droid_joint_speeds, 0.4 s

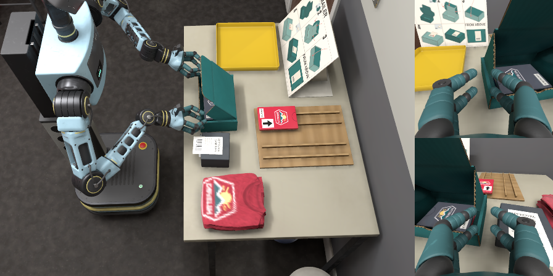R joints -2 41 -40 131 -25 -53 150, 478 -133 918, 92 15 -37, 16 -99 0, 22, tips 18 -19 131, 19 19 131, -19 20 131, -19 -19 131. L joints 7 45 -50 130 -26 -59 157, 478 124 919, 92 -14 -38, -15 -99 0, 22, tips 19 19 131, 19 -19 131, -19 -20 131, -19 19 131. Torso joints 710. Base. Camera 505 -997 2328, 0 48 -87, 100 -3 -2

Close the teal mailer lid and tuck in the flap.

[0.48, 0.91, 0.06, 0.04, 1.47, 0.67, -0.53, 0.75, 0.000, -0.008, 0.000, 0.000, 0.007, 0.000, 0.000, 0.005, 0.000, 0.000, -0.007, 0.000, 0.26, 0.61, 0.11, -0.04, 1.21, 0.76, -0.64, 0.43, 0.000, 0.053, 0.000, 0.000, -0.051, 0.000, 0.000, -0.052, 0.000, 0.000, 0.052, 0.000, 0.001, 0.000, 0.000, 0.000]
